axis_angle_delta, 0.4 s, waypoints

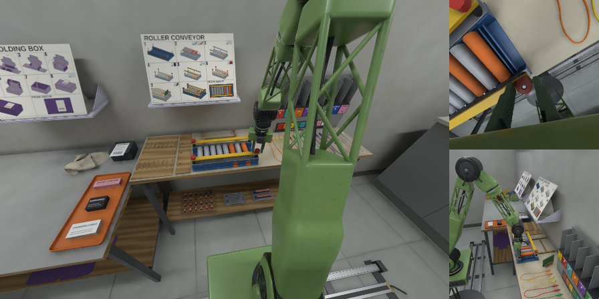R 592 -82 78, 0 0 -100, -33 -94 0, 34. Base. Camera 23 182 627, 74 -11 -66, -15 -99 0

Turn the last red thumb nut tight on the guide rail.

position: 0.0 0.0 0.0; rotation: 0.00 0.00 -1.00 21.2; gripper: 2.0
base: 0.0 0.1 0.0
